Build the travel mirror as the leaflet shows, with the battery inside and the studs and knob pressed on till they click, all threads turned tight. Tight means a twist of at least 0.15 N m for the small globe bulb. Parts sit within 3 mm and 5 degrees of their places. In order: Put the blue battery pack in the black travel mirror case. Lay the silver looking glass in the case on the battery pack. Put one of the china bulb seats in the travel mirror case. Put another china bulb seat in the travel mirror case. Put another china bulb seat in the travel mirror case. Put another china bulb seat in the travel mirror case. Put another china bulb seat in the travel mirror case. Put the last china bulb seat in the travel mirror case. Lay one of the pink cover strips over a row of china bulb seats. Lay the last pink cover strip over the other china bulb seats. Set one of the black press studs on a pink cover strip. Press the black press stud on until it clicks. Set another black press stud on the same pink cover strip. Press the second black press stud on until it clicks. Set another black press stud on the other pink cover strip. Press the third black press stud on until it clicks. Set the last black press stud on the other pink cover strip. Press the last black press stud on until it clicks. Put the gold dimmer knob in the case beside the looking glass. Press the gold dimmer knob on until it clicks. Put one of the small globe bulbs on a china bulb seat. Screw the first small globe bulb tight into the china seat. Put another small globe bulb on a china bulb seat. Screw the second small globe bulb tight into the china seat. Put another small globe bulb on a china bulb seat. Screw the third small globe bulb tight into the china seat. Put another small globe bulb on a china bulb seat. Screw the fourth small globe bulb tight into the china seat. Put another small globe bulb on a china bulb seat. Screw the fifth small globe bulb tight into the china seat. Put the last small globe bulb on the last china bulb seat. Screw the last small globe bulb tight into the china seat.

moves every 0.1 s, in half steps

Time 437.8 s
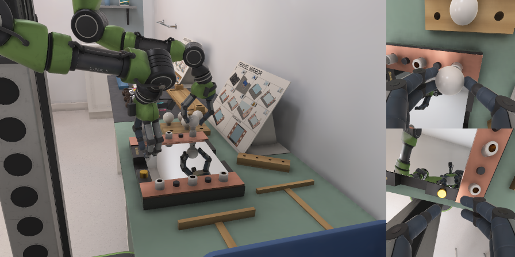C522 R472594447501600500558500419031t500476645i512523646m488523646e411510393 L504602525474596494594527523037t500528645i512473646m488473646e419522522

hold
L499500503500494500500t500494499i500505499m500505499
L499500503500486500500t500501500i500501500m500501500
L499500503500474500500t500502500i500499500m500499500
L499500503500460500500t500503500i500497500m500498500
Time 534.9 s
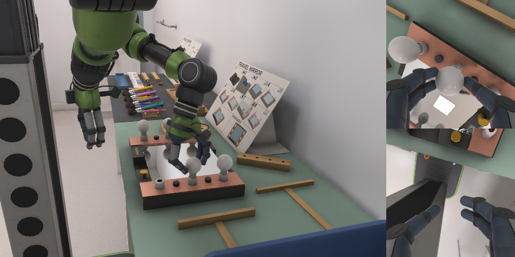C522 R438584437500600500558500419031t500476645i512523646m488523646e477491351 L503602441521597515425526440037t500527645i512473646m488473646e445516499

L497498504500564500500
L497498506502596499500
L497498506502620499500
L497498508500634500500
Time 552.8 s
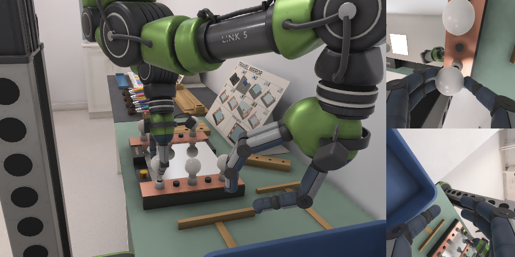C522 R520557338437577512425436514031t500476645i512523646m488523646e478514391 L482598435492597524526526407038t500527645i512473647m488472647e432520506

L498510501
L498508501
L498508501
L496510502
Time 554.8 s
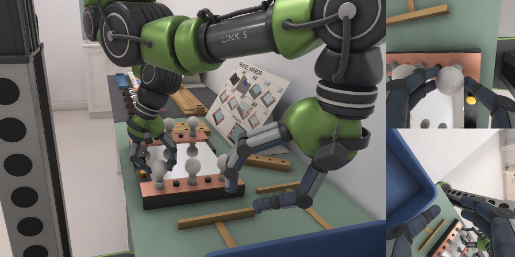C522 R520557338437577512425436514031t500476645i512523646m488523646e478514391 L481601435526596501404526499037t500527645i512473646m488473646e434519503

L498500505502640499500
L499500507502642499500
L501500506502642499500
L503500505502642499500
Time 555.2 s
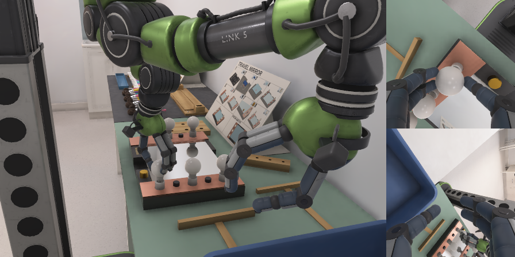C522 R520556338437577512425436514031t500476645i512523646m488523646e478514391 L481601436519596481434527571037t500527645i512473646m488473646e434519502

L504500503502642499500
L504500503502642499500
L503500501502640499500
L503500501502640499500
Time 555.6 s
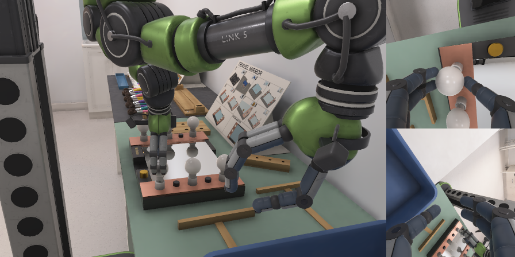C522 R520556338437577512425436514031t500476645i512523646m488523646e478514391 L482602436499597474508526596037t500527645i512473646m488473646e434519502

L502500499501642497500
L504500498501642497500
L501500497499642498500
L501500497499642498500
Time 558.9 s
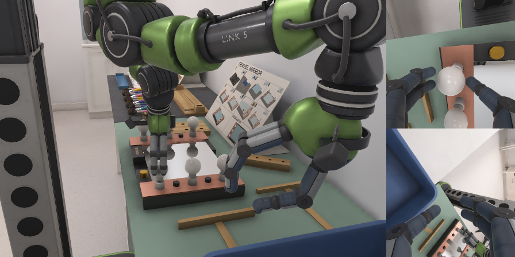C522 R520557338437577512425436514031t500476645i512523646m488523646e478514391 L481602436505596474483526595047t500533645i512469646m488469646e434519502

L494500501501364502500
L494498501501366502500
L496498500501378502500
L496498500501396502500
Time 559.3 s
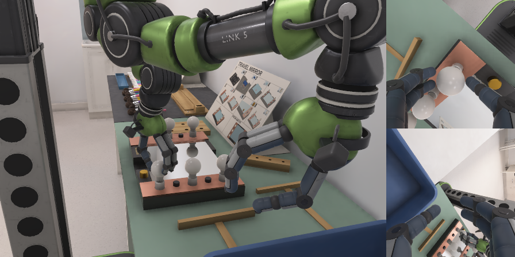C522 R520557338437577512425436514031t500476645i512523646m488523646e478514391 L481602436521597485421526556047t500533645i512469646m488469646e435518502

L496500500501432502500
hold
hold
hold
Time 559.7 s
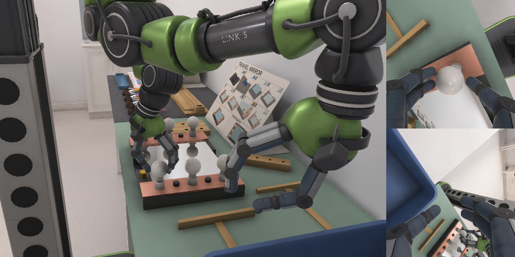C522 R520557338437577512425436514031t500476645i512523646m488523646e478514391 L481602436524597492408525530047t500533645i512469646m488469646e435518502

hold
Lt500496500i500504500m500504500
Lt500495500i500505500m500505500
Lt500495500
Lt500495500i500505500m500505500
Lt500497499i500502499m500502499
Lt500492498i500506499m500506499
Lt500487496i500509497m500509497
Lm500510497
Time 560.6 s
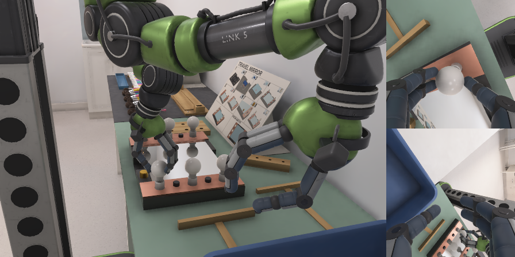C522 R520557338437577512425436514031t500476645i512523646m488523646e478514391 L481602436523597492408525531038t500528645i512473646m488472646e435518502

L498498501500502500500t500487496i500511497m500511497
L497498504499520498500i500510498
L497498504499544498500
L500498504499576498500t500488497
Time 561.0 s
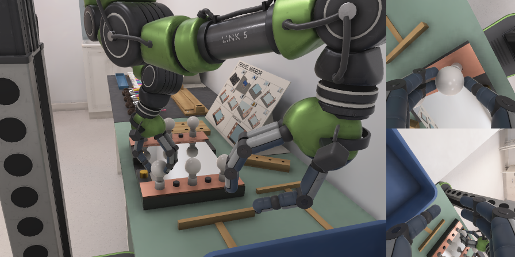C522 R520557338437577512425436514031t500476645i512523646m488523646e478514391 L481602436523597489412525540037t500527645i512473646m488473646e435519502

L500498504501604497500
L503498505501624497500
L503498505502634499500
L504498503502636499500
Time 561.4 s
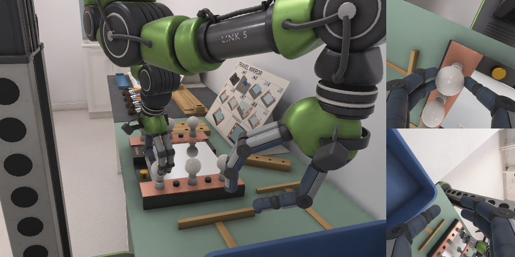C522 R520556338437577512425436514031t500476645i512523646m488523646e478514391 L481602436512596477455526585037t500527645i512473646m488473646e434519502

L503498501502638499500
L503498501502638499500
L503498501502640499500
L502498499501640497500
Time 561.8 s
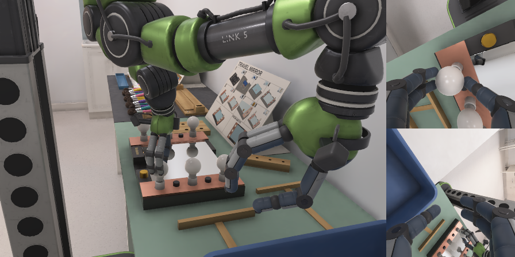C522 R520557338437577512425436514031t500476645i512523646m488523646e478514391 L482602436492597476531526591037t500527645i512473646m488473646e434519502

L502498499499640498500
L499498498499638498500
L499498498499638498500
L498498496499638498500
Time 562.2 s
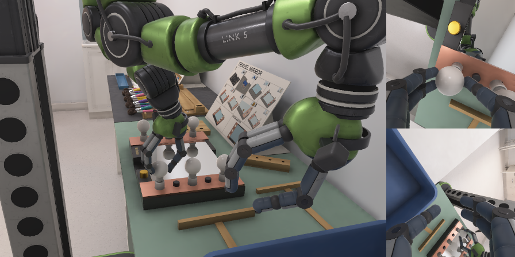C522 R520557338437577512425436514031t500476645i512523646m488523646e478514391 L482602436477597489588526539037t500528645i512473646m488473646e433519504

L498498496499638498500
L498498496499636498500
L496498497499628498500
L496498497499608498500
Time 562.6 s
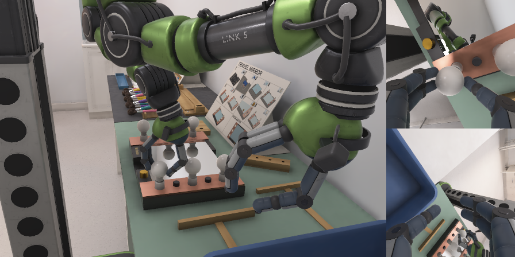C522 R520557338437577512425436514031t500476645i512523646m488523646e478514391 L482602435476597509590525464037t500528645i512473646m488473646e432520505

L497498499499584498500
L498498501499552498500
L498498501
hold
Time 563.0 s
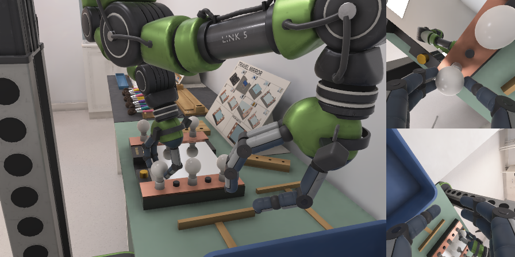C522 R520557338437577512425436514031t500476645i512523646m488523646e478515391 L482602435482597517570525433037t500528645i512473646m488473646e432520506

hold
hold
L498496501500494500500t500491498i500508499m500508499
L498496501500488500500t500497499i500503499m500503499
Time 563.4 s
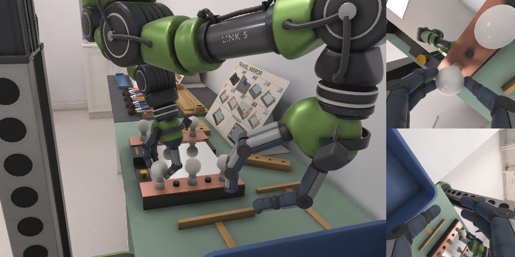C522 R520557338437577512425436514031t500476645i512523646m488523646e478514391 L482602435482597517570525433038t500528645i512473646m488473646e432520506

L499496503500474500500t500501500i500499500m500499500
L497498504500460500500t500502500i500498500m500498500
L498498505500436500500t500503500i500497500m500497500
L498498505500412500500t500502500i500497500
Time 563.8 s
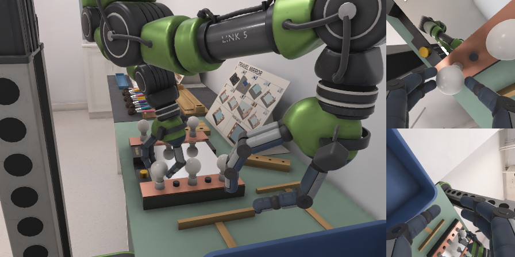C522 R520557338437577512425436514031t500476645i512523646m488523646e478514391 L482602435478597512586525455043t500531645i512471647m488470646e432520505

L498500505500390500500
L498500505500374500500
L498500505502366499500
L498498505502364499500
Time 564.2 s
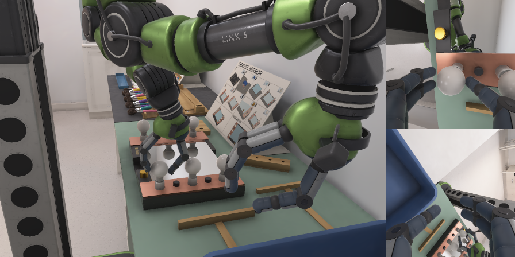C522 R520557338437577512425436514031t500476645i512523646m488523646e478514391 L482602436475597496596526514045t500532645i512469647m488469646e432519504

L498498505502364499500
L496498505502364499500
L496500505502364499500
L495500503502364499500
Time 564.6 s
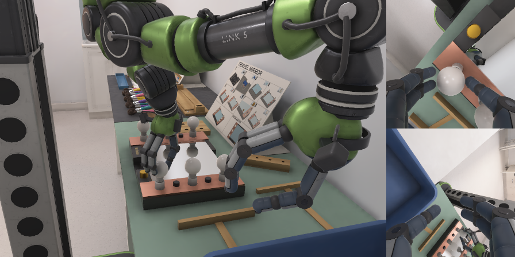C522 R520557338437577512425436514031t500476645i512523646m488523646e478514391 L482602436487597478548525584045t500532645i512469647m488469646e433519502

L495500503503364501500
L493498504501364502500t500501500m500499500
L493498504501364502500
L494498501501364502500
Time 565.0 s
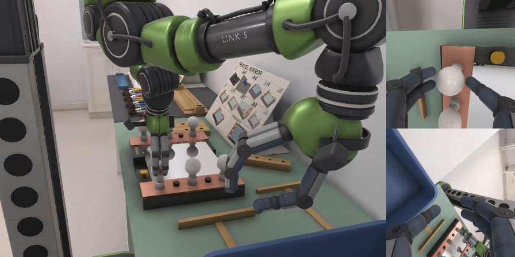C522 R520557338437577512425436514031t500476645i512523646m488523646e478514391 L481602436507597476472525593046t500532645i512469647m488469646e435518501

L493498499503364501500
L495498498503366501500
L496500500501376502500
L496500500500394500500
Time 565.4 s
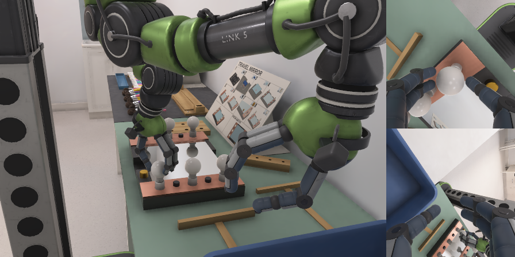C522 R520557338437577512425436514031t500476645i512523646m488523646e478514391 L481602436521597488416524548047t500532645i512469647m488469646e435518501

L496500502500430500500
L496498502
hold
hold
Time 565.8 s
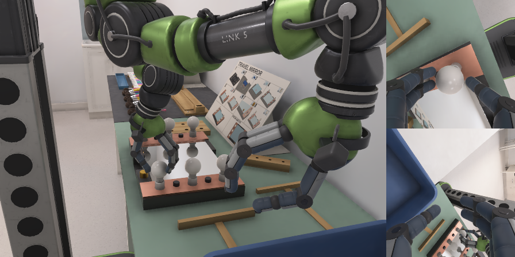C522 R520557338437577512425436514031t500476645i512523646m488523646e478514391 L481602436523597493407524528047t500532645i512469647m488469646e435518502

hold
Lt500496500i500504500m500504500
Li500505500m500505500
Lt500496500i500505500
Lt500496500i500501500m500505500
Lt500497500i500502500m500502500
Lt500492498i500507499m500506499
Lt500486496i500512497m500510497
Lt500485496i500512497m500512497
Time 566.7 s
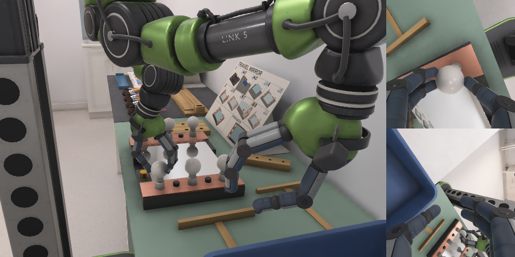C522 R520557338437577512425436514031t500476645i512523646m488523646e478514391 L481602436523597493407524528038t500528645i512473647m488473646e435518502

L498500501500502500500t500485496i500513497m500513497
L498500501500520500500m500512497
L499500503499542498500
L499500503499572498500
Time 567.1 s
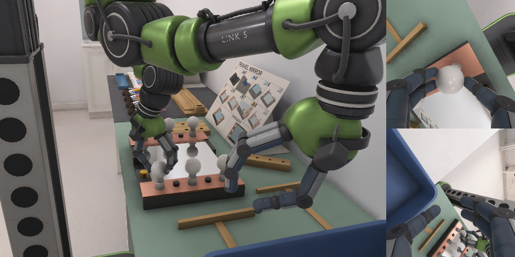C522 R520557338437577512425436514031t500476645i512523646m488523646e478514391 L481602436522597489412525541037t500527645i512473647m488473646e435518501

L502500504499598498500
L502500504500616500500
L502500504500624500500
L504500503500628500500
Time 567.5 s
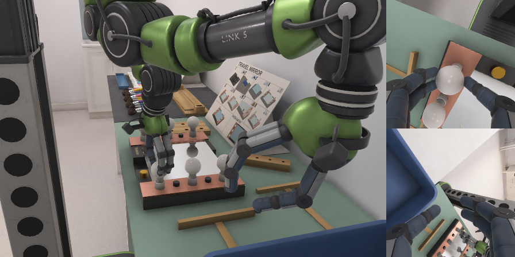C522 R520557338437577512425436514031t500476645i512523646m488523646e478514391 L481602436510597477457525587037t500527645i512473647m488473646e435518501

L504500503501630497500
L503500501501630497500
L503500501501630497500
L502500499499630498500
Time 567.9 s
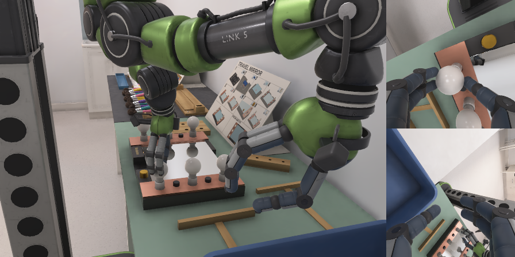C522 R520557338437577512425436514031t500476645i512523646m488523646e478514391 L482602436492597476529525592037t500527645i512473647m488473646e434518501

L502500499499632498500
L501500497499632498500
L501500497499630498500
L500500496499630498500
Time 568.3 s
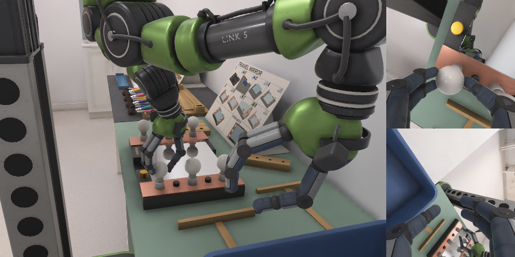C522 R520557338437577512425436514031t500476645i512523646m488523646e478514391 L482602436477597489585525546037t500527645i512473647m488473646e433519503

L500500496499630498500
L497502495499628498500
L497502495497620499500
L496500497497602499500
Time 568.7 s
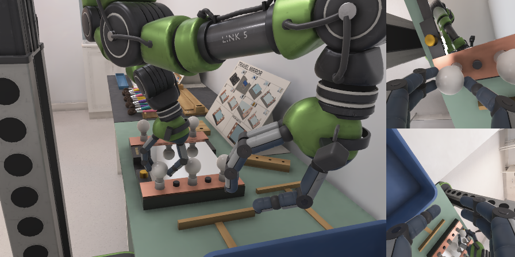C522 R520557338437577512425436514031t500476645i512523646m488523646e478514391 L482602435476597507594525477037t500527645i512473647m488473646e432519504

L497500499497578499500
L497500499497548499500
hold
hold
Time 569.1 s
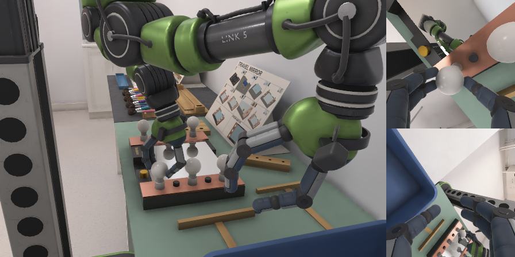C522 R520557338437577512425436514031t500476645i512523646m488523646e478514391 L482602435479597512585524453037t500527645i512473647m488473646e432520505

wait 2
Lt500489497i500510497m500509498
Lt500496499i500503499m500503499
Lt500501500i500499500m500499500
Lt500502500i500498500m500498500
Lt500503500i500497500m500497500
Lt500504500i500496500m500496500
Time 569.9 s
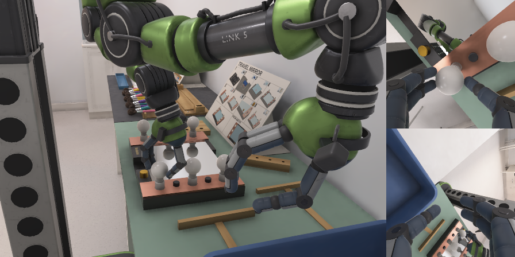C522 R520557338437577512425436514031t500476645i512523646m488523646e478514391 L482602435479597512584524452043t500530645i512470647m488470646e432520505

Lt500507500i500494500m500494500
Lt500505500
Li500497500
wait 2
L496494502
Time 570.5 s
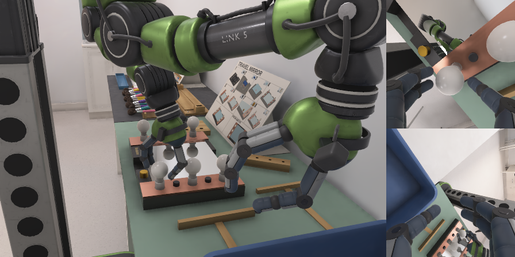C522 R520557338437577512425436514031t500476645i512523646m488523646e478514391 L482602435479597512584524452053t500536645i512465647m488465646e432520505

L496488502
L496480502
L498472501
L497456504
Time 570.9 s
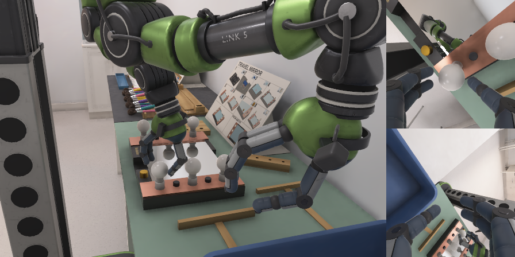C522 R520557338437577512425436514031t500476645i512523646m488523646e478514391 L482599435479597512584524452053t500536645i512465647m488465646e431520506

L497436508499494503500
L497410520498484505500
L497388533497472508500
L496372547497460511500
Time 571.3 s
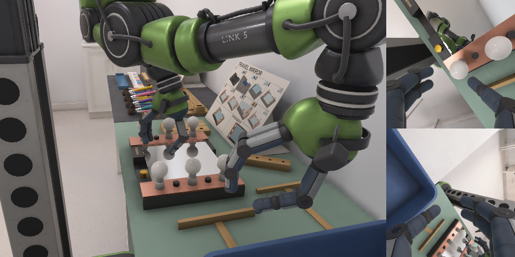C522 R520557338437576512425436514031t500476645i512523646m488523646e478514391 L482583438475597508588526461053t500536645i512465647m488465646e429521510

L493368565496452513500
L489388591495444516500
L486420620494440519500
L481456645495436521500
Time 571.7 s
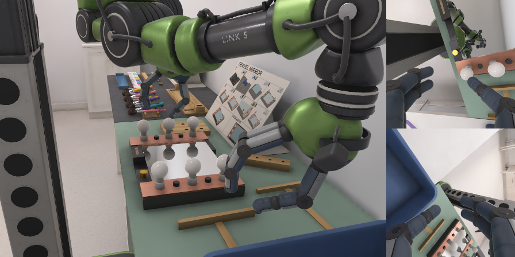C522 R520557338437576512425436514031t500476645i512523646m488523646e478514391 L480566454466594494594533489053t500536645i512465647m488465646e424522518

L481482659493432522500
L480496664493430522500
L478502665493428522500
L477502663495428521500
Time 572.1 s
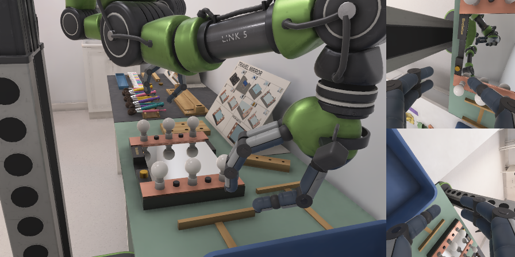C522 R520556339437577512425436514031t500476645i512523646m488523646e478514391 L477564481461588474586545525053t500536645i512465647m488465646e409521528

L477502663496428522500
L479502662495430521500
R498500501 L477504663495432521500
L479504662496436518500
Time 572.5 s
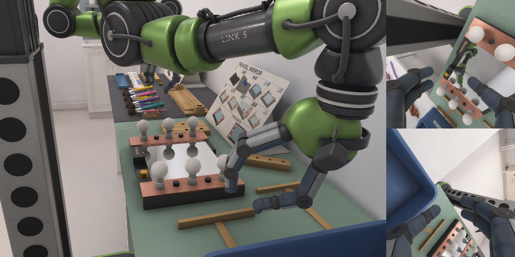C522 R520557338437577512425436514031t500476645i512523646m488523646e478514391 L475564504464583457566555551053t500536645i512465647m488465646e398519522

L476504661496438518500
L478504652498446517500
L480506639497454515500
L482510620498464513500
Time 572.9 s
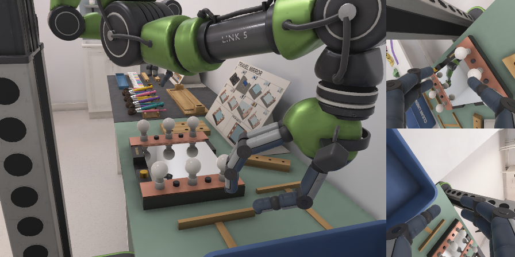C522 R520557338437577512425436514031t500476645i512523646m488523646e478514391 L472565529473578443540563567053t500536645i512465647m488465646e402519513

L484512603498470510500
L486514582501478506500
L488514563501484506500
L494510539
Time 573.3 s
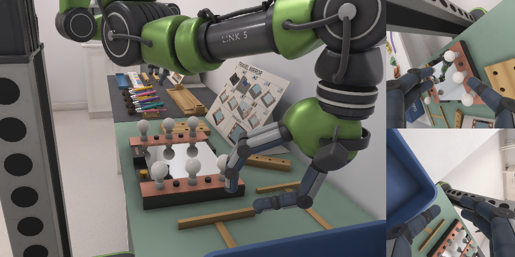C522 R520557339437577512425436514031t500476645i512523646m488523646e478514391 L470567545478576438526565571053t500536645i512465647m488465646e409521513

hold
hold
L496500502
hold
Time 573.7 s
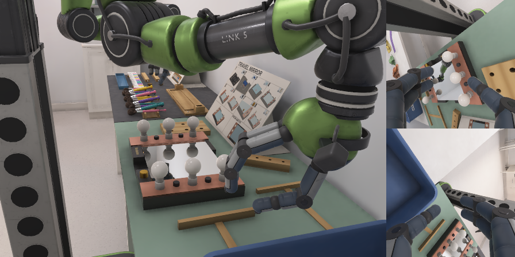C522 R520557338437577512425436514031t500476645i512523646m488523646e478514391 L470567547478576439525565572053t500536645i512465647m488465646e411521514

hold
hold
hold
hold
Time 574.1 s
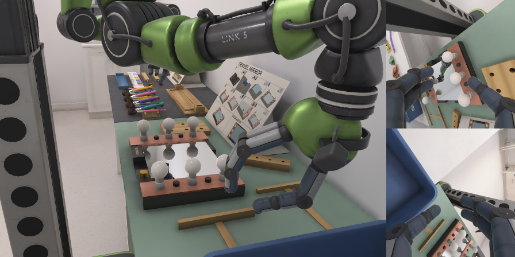C522 R520557338437577512425436514031t500476645i512523646m488523646e478514391 L469567547478576439525565572053t500536645i512465647m488465646e411521514

hold
hold
hold
hold
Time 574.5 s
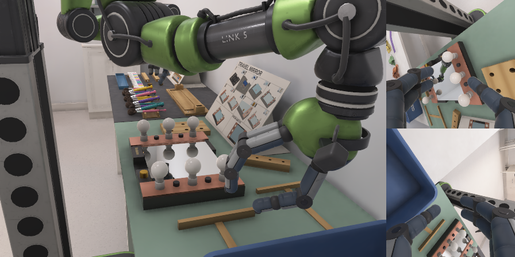C522 R520557338437577512425436514031t500476645i512523646m488523646e478514391 L469567547478576439525565572053t500536645i512465647m488465646e411521514

done
